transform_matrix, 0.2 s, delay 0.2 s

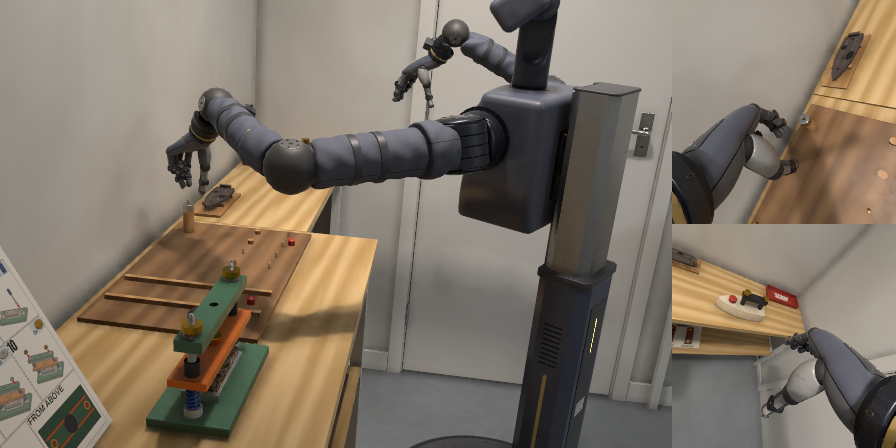R 539 -324 279, 0 0 -100, 100 1 0, 96, tips 15 -12 123, 21 106 124, 4 106 125, -13 107 122, -28 104 102. L 623 401 149, 0 -1 -100, -100 6 0, 42, tips 15 -18 125, 24 -76 126, 6 -75 125, -10 -40 66, -22 -39 59. Base. Camera -587 1397 621, 59 -74 -33, -77 -64 6
right matrix: -0.008 1.000 -0.001 0.539 1.000 0.008 0.000 -0.324 0.001 -0.001 -1.000 0.279; gripper: 0.096; thumb: 0.015 -0.012 0.123; index: 0.021 0.106 0.124; middle: 0.004 0.106 0.125; ring: -0.013 0.107 0.122; little: -0.028 0.104 0.102
left matrix: -0.060 -0.998 -0.003 0.623 -0.998 0.060 -0.006 0.401 0.006 0.003 -1.000 0.149; gripper: 0.042; thumb: 0.015 -0.018 0.125; index: 0.024 -0.076 0.126; middle: 0.006 -0.075 0.125; ring: -0.010 -0.040 0.066; little: -0.022 -0.039 0.059
base: 0.000 0.000 0.000

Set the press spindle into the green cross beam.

right matrix: -0.008 1.000 -0.001 0.539 1.000 0.008 0.001 -0.324 0.001 -0.001 -1.000 0.279
left matrix: -0.073 -0.997 0.000 0.678 -0.997 0.073 0.001 0.365 -0.002 0.000 -1.000 0.118; index: 0.023 -0.075 0.126; little: -0.021 -0.039 0.059
